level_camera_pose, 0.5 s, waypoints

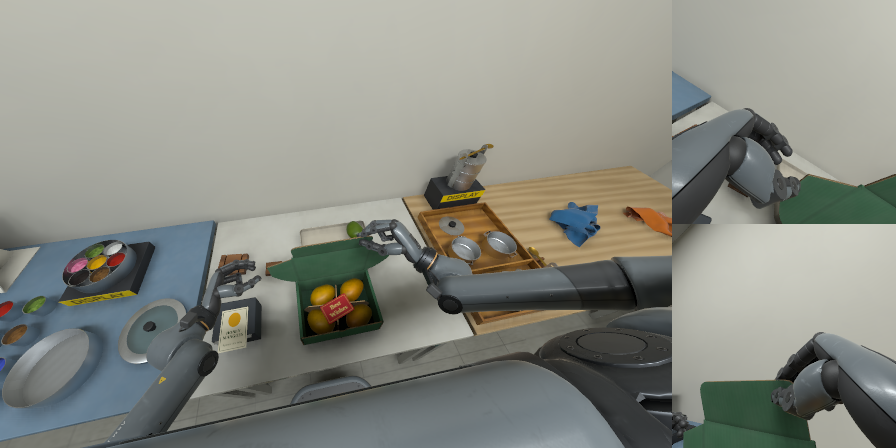R 71 459 326, -91 36 19, -13 -70 70, 0, tips 19 40 123, 24 57 126, 6 50 123, -13 41 58. L -226 554 281, 81 27 52, 54 0 -84, 28, tips 17 -25 123, 26 -69 125, 6 -69 125, -13 -40 67. Base. Camera 770, 0 77 63, 100 0 0
R518615332409536519487430570000t500500500i500500500m500500500r500500500 L443638320581527552554500416028t500500500i500500500m500500500r500500500 B500500500

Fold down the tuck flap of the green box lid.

R519620326407521529492409540001t499521491i499481492m500496498r500502499 L443638320581526552554499416027
